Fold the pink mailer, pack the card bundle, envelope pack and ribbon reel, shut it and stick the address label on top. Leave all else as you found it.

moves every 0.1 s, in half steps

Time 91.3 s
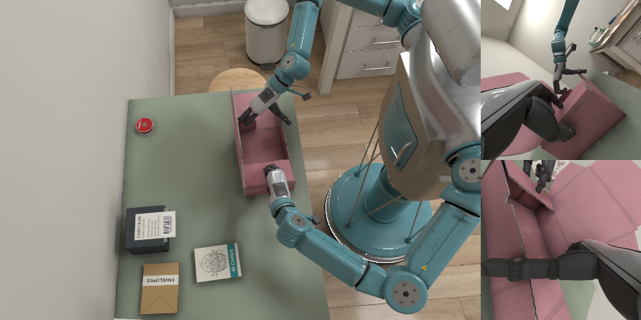C563 R504776425471596505426481436073t599480579i523566597m505569601e556708504 L514769368473585545511549414027t515482624i515424625m506456575e585740286

L496510507479500498500
Lm500500497
Lm500500497
hold
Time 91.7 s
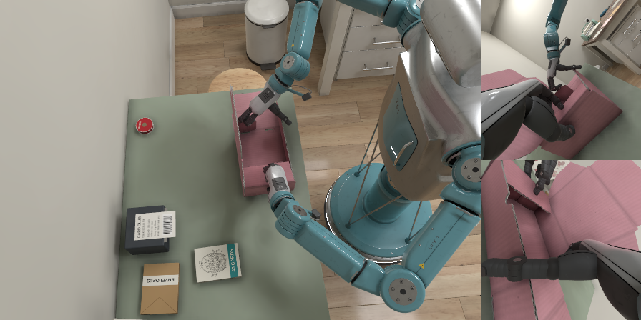C563 R504776425471596505426481436073t599480579i523566597m505569601e556708504 L513770368474589537511541409024t515480624i515427625m506456571e583737286

hold
L497508503
L497512503
L496516501m500500501
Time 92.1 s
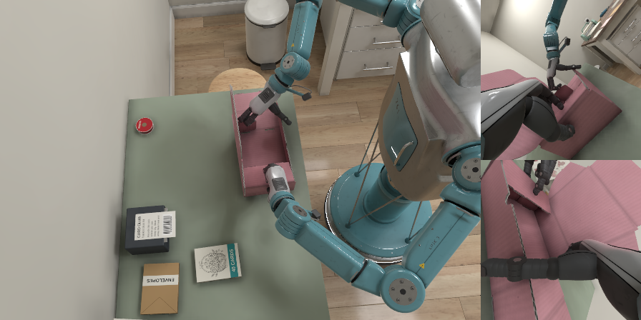C563 R504776425471596505426481436073t599480579i523566597m505569601e556708504 L513770368473589537511541409023t515480624i515427625m506456569e583737286

L496518498
L497518497
L497518497
L496516496497500497500
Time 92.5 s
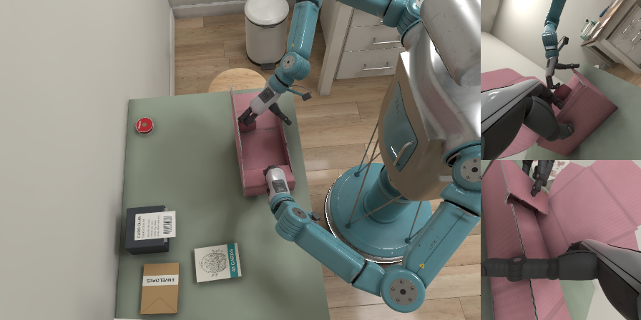C563 R504776425471596505426481436073t599480579i523566597m505569601e556708504 L513772368474589537511541409021t515477624i515427625m506456570e583738286

L497514494
L497514494
L497512494499500499500t501498500i500505500
L497512494496500498500t501499500
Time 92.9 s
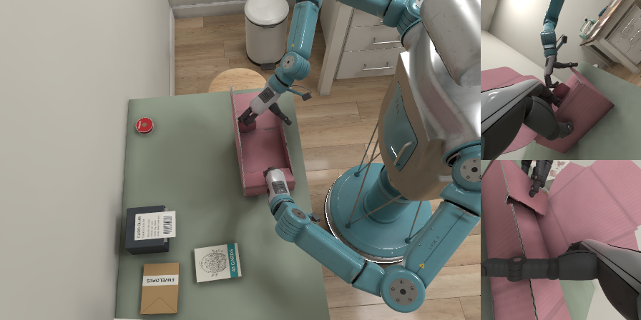C563 R504776425471596505426481436073t599480579i523566597m505570601e556708504 L514773367474590536511539409018t515475624i515427625m506456570e583739286

L497510494t501500500
L497510497t500499500i501504499
L496508501
hold
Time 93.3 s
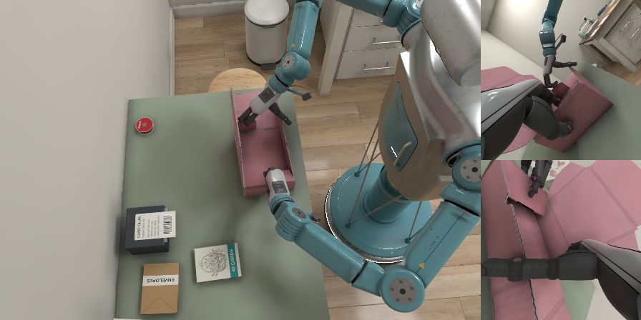C563 R504776425471596505426481436073t599480579i523566597m505570601e556708504 L514774367474590535511538408017t516474624i516428625m506456570e583738286

L497508500499500499500t500497500i500506500
hold
hold
Lt500495499i501506499
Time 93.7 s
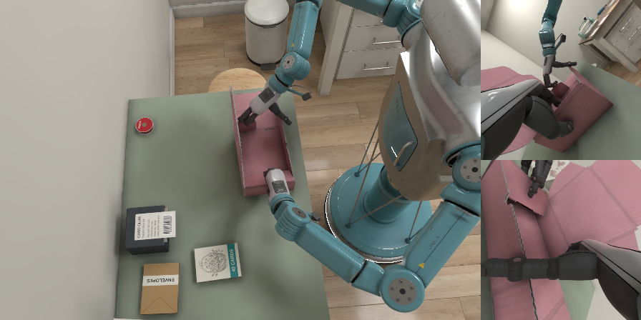C563 R504775425471596505426481436073t599480579i523566597m505570601e556708504 L514774367474590534512538408016t516474624i515429625m506456570e583738287

Lt500494499i501506499
R497528506
R500522506
R503516506
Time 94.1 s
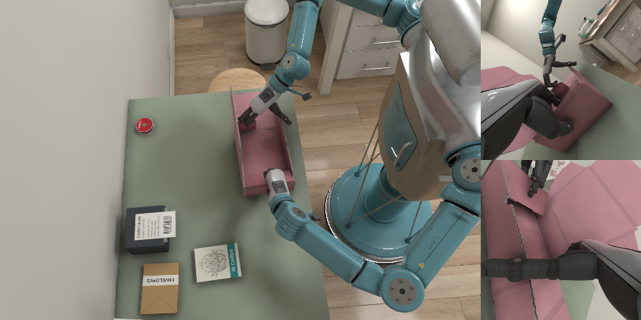C563 R504775425471596505426481436073t599480580i523566597m505570602e556708504 L514774367474590534512538408015t515473624i515430625m506456570e583738286

Rt500502501
R501516504t502502499
hold
Rt502501499
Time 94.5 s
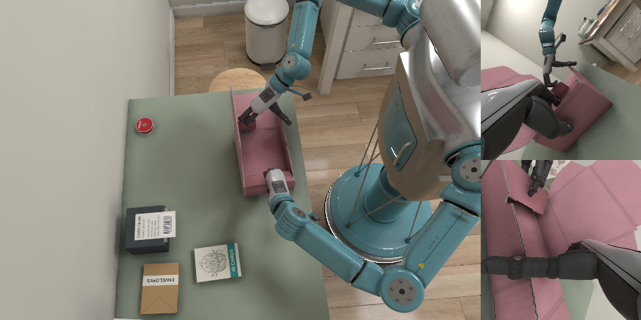C563 R504775426471595506425481436071t600482579i523566597m505570602e556708504 L514774367474590534512538408015t516473624i516430625m506456570e583738286

Rt500500501
Rt497499504 L497512500504500499500
L497520500508500500500
L497524500508500500500
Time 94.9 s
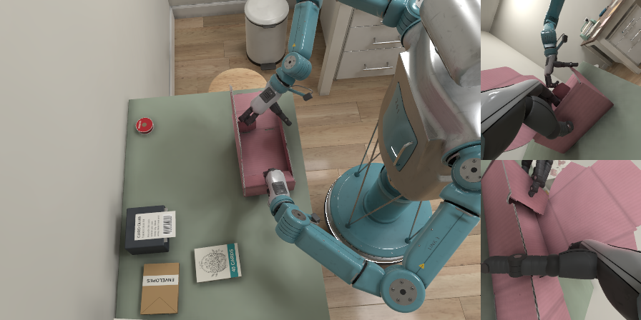C563 R504775426470595506426481436070t600483581i523566597m505571603e557708504 L514774367474589537511541409015t515473624i516430625m506456569e584739287

L497528500507500499500
L499530501497500497500
L497530503482502495500
L498532504472502493500
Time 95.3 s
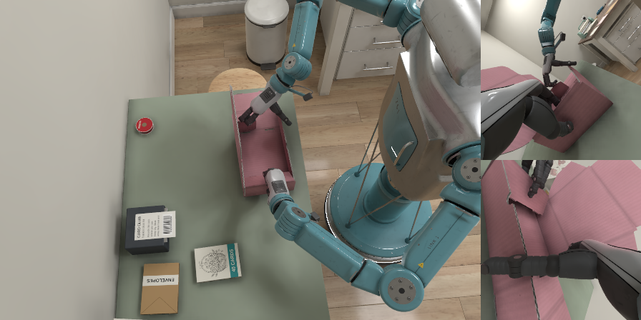C563 R504775426471595506425481436071t600483581i523566597m505571603e556708504 L513775367474591532511535407015t515473624i516432625m506455567e583739287

L498534504469500493500e473472509
L500534503468500492500
L500534503466500493500i500504499
L500536503466500493500t500494499i500505499
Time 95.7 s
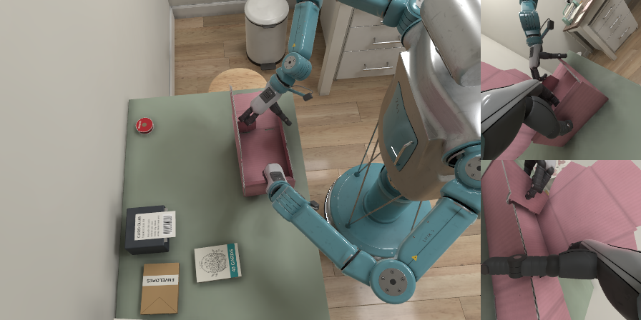C563 R504775426471595506425481436071t599482581i523566597m505571603e556708504 L513776368476597509512513402011t516471624i516435624m506456564e576731289

L500534503468500492500t500494499i500506499m500501506
L501532501475500494500t500493498i500506499m500500506
Lt501491498i501507499
Lt501489497i501508498
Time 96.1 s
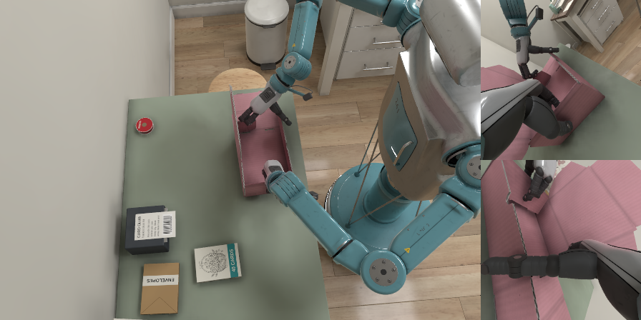C563 R504775426471595506425481436071t600482581i523566597m505571603e556708504 L513777368478597496512499401011t515472624i515437624m506455566e571728293

Lt502487497i502509498m500501502
Lt502486497
L500520492509500497500t502485496i502510497
L500518489523500498500t502484496i501511497m500501500
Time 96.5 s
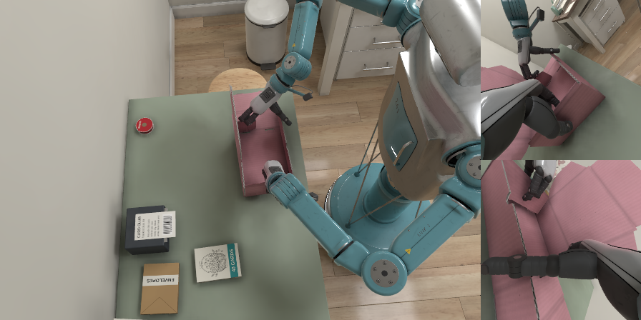C563 R504775426471595506425481436071t600482581i523566597m505571603e556708504 L513777368478597498512501401011t515472624i516438624m506455567e572729293

L502516487534500501500t502483495m500501499
L500518486540500501500m500500499
L500518486540500501500t502484496i501508498
L499520484540500501500t502484496i501506498m500501499
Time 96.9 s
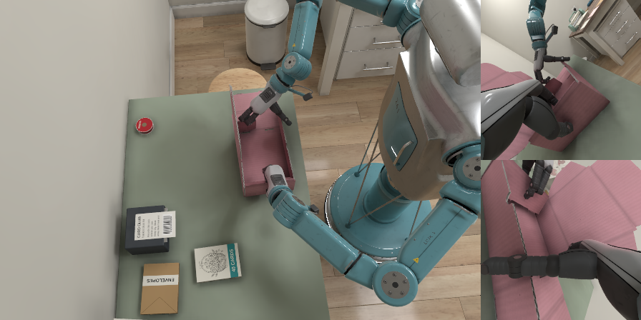C563 R504775426471595506425481436071t600482581i523566597m505571603e556708504 L513776369475594522511525404015t514475624i516440624m506450569e579735288

L498522486534500501500t502485496i501505498m500501499
Lt503485497i501505498
Lt503485497i501505498
hold
Li501505499
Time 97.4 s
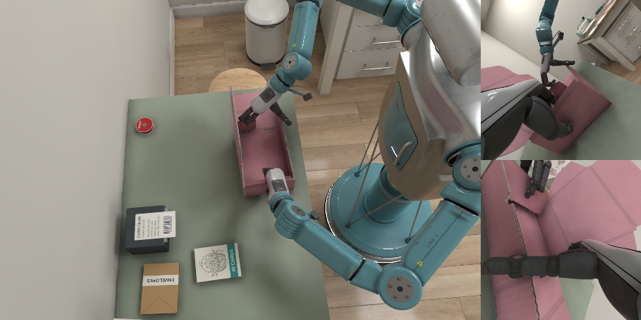C563 R504775426471595506425481436071t600482581i523566597m505571603e556708504 L513776368474591533511537408018t513475624i516438624m506447570e582739287

Lt504478495i502513496m500504499
L498524489t504469490i503521491
Li503522491
Lt505469489i504521491
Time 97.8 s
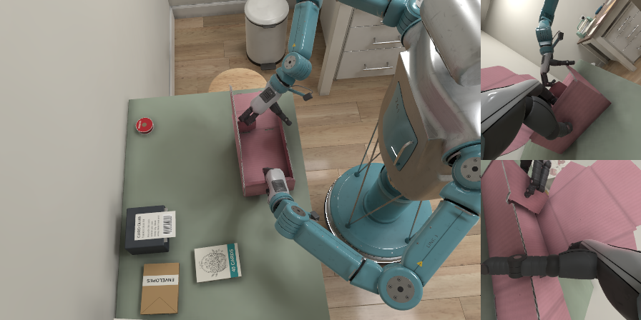C563 R504775426471595506425481436071t600482581i523566597m505571603e556708504 L514776368474591533511537408015t513474624i516440624m505447571e583739287

L497526491499500496500t505468489i504521491
L497528494486500494500t505467488i504522490m501505498
L497530497478500494500i502523489e479478506
L497530497472500493500t505467487
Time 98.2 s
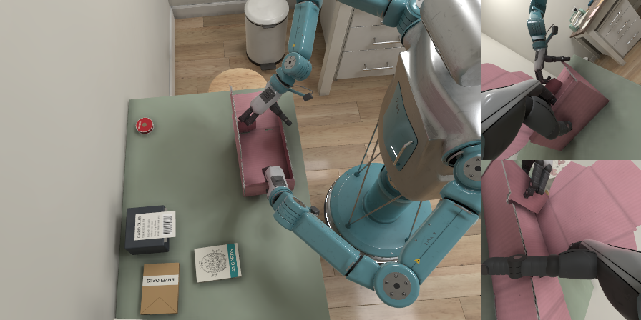C563 R504775426471595506425481436071t599482581i523566597m505571603e556708504 L513777368475595520512523403012t514472624i516441623m506448569e579734288

L497530494478500494500
L497528494490500495500
hold
hold
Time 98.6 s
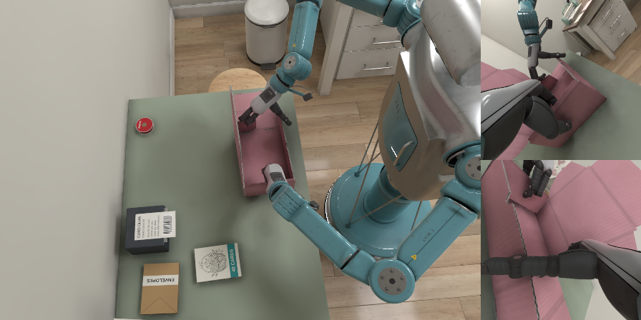C563 R504775426471595506425481436071t599482581i523566597m505571603e556708504 L513777368476596512512515402010t514470623i516443622m506449569e576731289

L499520493500500497500t504472489i503518492
L499514493t504477492i503513495m500502499
L499512493510500499500t503481495i502509497m500502499
L499514490520500501500t503484496i501507498
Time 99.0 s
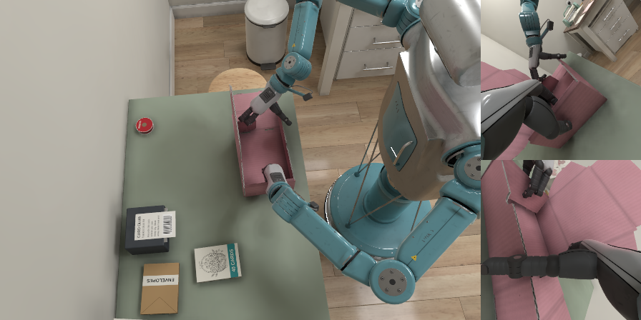C563 R504775426471595506425481436071t600482581i523566597m505571603e556708504 L513777368477596514512517402010t514471624i517442623m506449569e576732289

L497520491517500501500t503485496i501505498
L499528493t503486497i500504499
L497532494t503487497i501503499
L497538494t502488497i500503499
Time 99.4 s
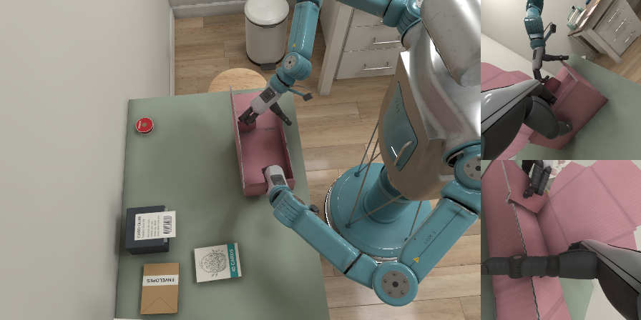C563 R504775426471595506425481436072t599482581i523566597m505571603e556708504 L513777368475595520511523403013t514473624i516442623m506447569e578733288

L499540496i500502499
L499542496t502488497
hold
Li500501500
hold
L500534492504500496500
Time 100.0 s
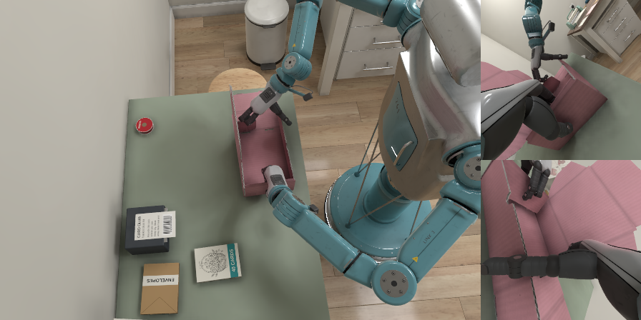C563 R504775426471595506425481436071t599482581i523566597m505571603e556708504 L513778369475595519512523403016t513475624i516441623m506447569e578734289

hold
hold
Lt502487498
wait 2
L502522487514500498500
L501510483523500498500
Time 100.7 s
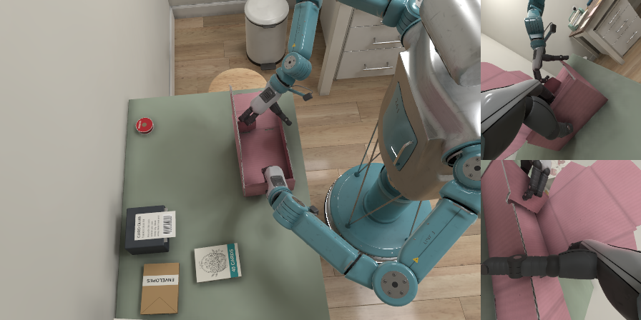C563 R504775426471595506425481436071t600482581i523566597m505571603e556708504 L513778369475594524511527404018t513476624i516440624m506446569e579735288

L501508483526500498500
L500508486524500499500t503486497
L500510489517500501500
hold
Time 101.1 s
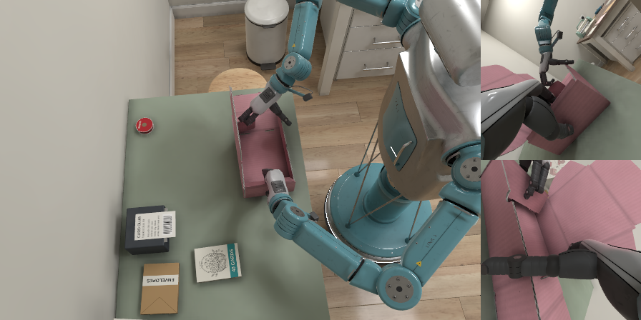C563 R504775426470595506425481436071t600482581i523566597m505571603e556708504 L513777368474591533511536408021t512478625i516438624m506446571e582738287

hold
Lt504480496i502508498m500505498
L499514490t505470491i503518493
Lt506461486i505526488
L500516492504498499500
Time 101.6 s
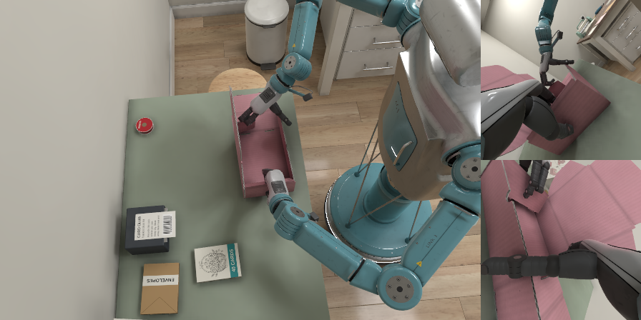C563 R504775426470595506425481436071t600482581i523566597m505571603e556708504 L513777368474591533511537408019t512478625i516442623m506446571e582738287

L500518494493500496500t506461485i504521490
L499520496482500495500t506462486i504520491
L500520497476500495500
L500520497473500495500t506464486e474474510
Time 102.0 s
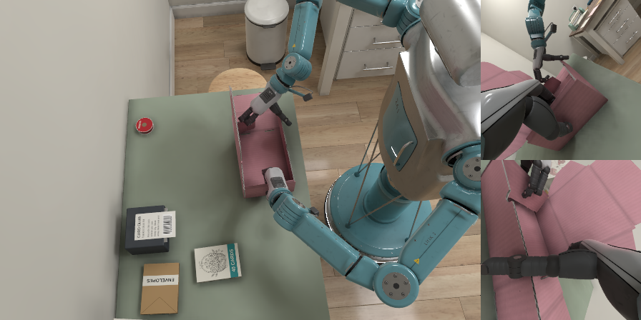C563 R504775426470595506425481436071t599482581i523566597m505571603e556708504 L513778367475595519512522403014t513474624i516444622m506447569e579734288

L500520500472500493500m500504499
L501520501473500495500
L501516501485500495500
hold
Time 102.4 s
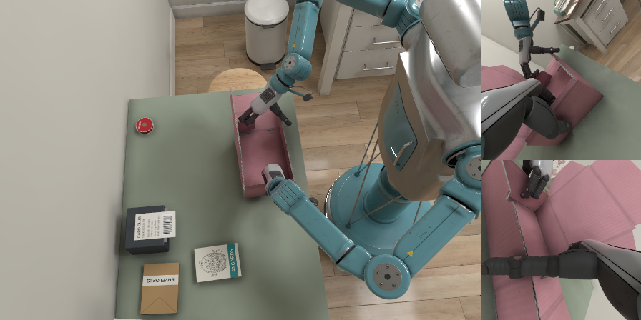C563 R504775426470595506425481436072t599482581i523566597m505571603e556708504 L513779367477597501513504401007t514470623i517446621m506450568e573729291

L500514500t505469488i503516493m500502499
L500514500500502497500
hold
hold
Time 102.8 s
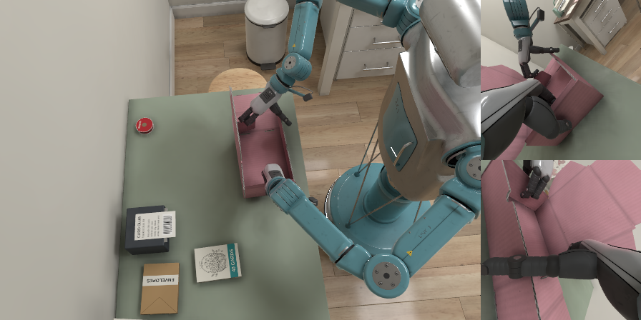C563 R504775426470595506425481436072t599482581i523566597m505571603e556708504 L513779367478598501512504401007t514470624i517446621m506451568e573729291

hold
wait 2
L501514499494500497500
L500514497489500497500
L499514496486500497500
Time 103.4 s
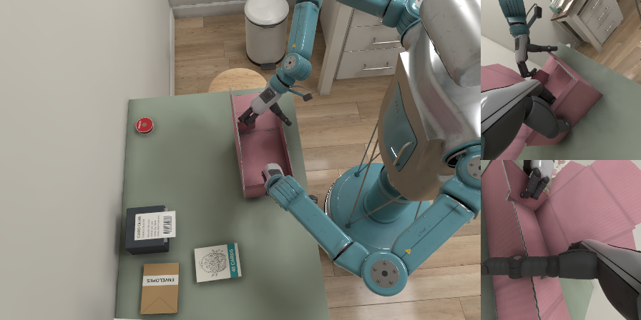C563 R504775426470595506425481436072t599482581i523566597m505571603e556708504 L513779367479598495512498401005t514469623i517446622m506451568e572728292

L499514496486500497500
L500514497486500497500
L500514497487500495500
L500514497489500497500m500501498
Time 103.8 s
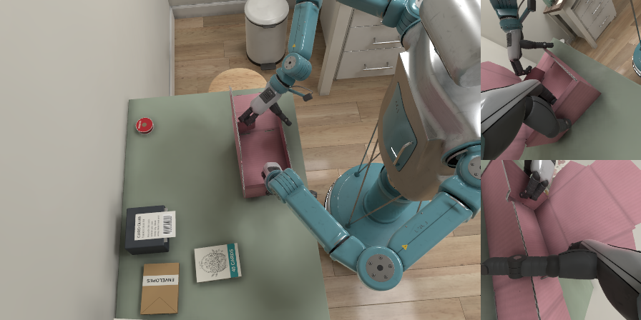C563 R504775426470595506425481436072t599482581i523566597m505571603e556708504 L513779366480597487512489401004t514468623i517447621m506452567e569726295

L500512497492500497500
hold
hold
Li503515493m500501498
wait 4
